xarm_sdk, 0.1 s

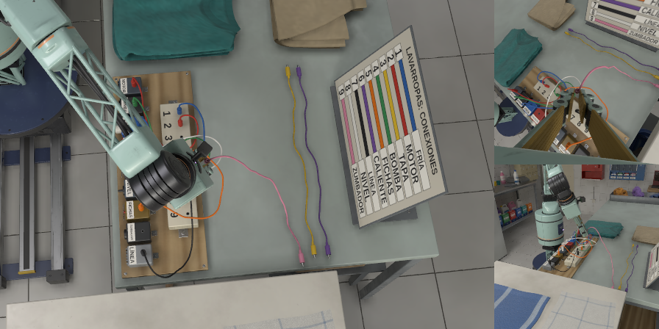R 656 -698 210, 24 40 -89, 48 -84 -25, 11. Base. Camera 645 -1233 1686, 7 33 -94, 99 -11 4
arm.set_servo_cartesian([656.3, -697.6, 210.3, -164.5, -23.1, 23.5])
arm.set_gripper_position(55)
base.move(0.0, 0.0, 0.0)

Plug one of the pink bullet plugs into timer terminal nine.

arm.set_servo_cartesian([636.9, -724.9, 210.5, -171.2, -22.7, 33.5])
arm.set_gripper_position(0)
base.move(0.0, -0.1, 0.0)
